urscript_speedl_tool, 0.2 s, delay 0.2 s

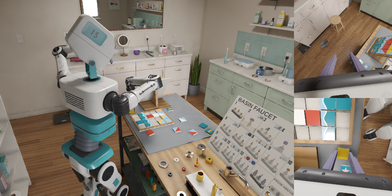R -118 822 1406, 1 100 -1, -96 0 -28, 46. L -320 479 1630, 18 87 46, 93 0 -36, 55. Base. Camera 850, 0 45 89, 100 -1 0

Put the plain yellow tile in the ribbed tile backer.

speedl(in_tool([0.143, -0.052, -0.074, 0.01, -0.02, -0.05]), a=5) # right
rq_move(182) # right
speedl(in_tool([0.000, 0.000, 0.000, 0.00, 0.00, 0.00]), a=5) # left
rq_move(145) # left
set_base([0.000, 0.000, 0.00])
